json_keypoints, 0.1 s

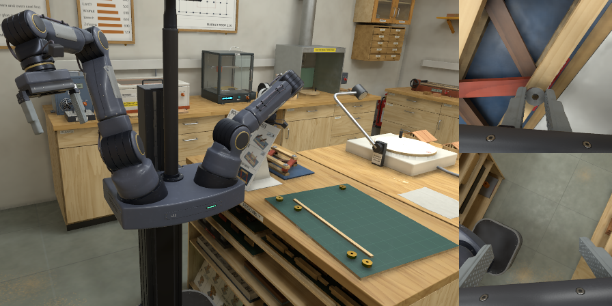R 254 -389 441, 35 20 -91, 50 -86 0, 110. L -233 597 85, 0 0 -100, 43 -90 0, 23. Base. Camera 1159 -488 675, -80 50 -33, 51 86 4
{"right": {"points": [211.8, -413.2, 550.3, 221.4, -332.7, 440.5, 286.9, -445.0, 440.8]}, "left": {"points": [-233.2, 596.9, 204.9, -223.8, 578.0, 84.8, -242.5, 616.9, 85.0]}, "base": [0.0, 0.0, 0.000]}

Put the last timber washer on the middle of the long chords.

{"right": {"points": [212.1, -413.4, 550.3, 221.5, -332.8, 440.5, 287.0, -445.0, 440.7]}, "left": {"points": [-232.6, 596.8, 197.3, -225.4, 582.5, 77.2, -239.8, 612.4, 77.4]}, "base": [0.1, 0.0, 0.000]}
